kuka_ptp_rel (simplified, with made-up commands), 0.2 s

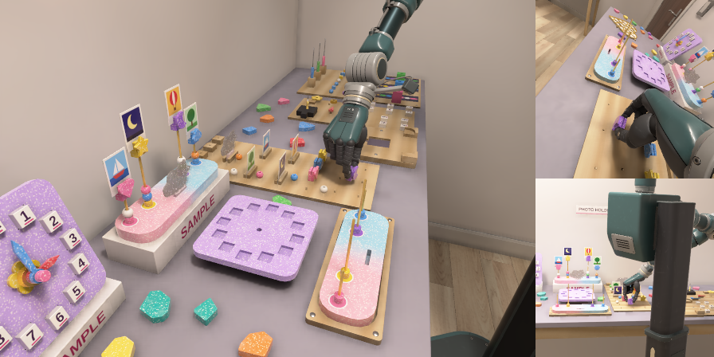R joints -5 82 -41 119 69 -20 -8, 330 -244 862, -7 8 -99, 75 66 0, 8, tips 15 29 125, 15 61 126, 7 45 63, -11 43 56, -22 42 51. Torso joints 802. Base. Camera 669 381 1255, -20 -83 -52, -97 23 1

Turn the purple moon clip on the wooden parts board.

PTP_REL {A1 1.12, A2 0.11, A3 -1.05, A4 -1.59, A5 9.56, A6 0.31, A7 -7.54}
GRIP(0.0)
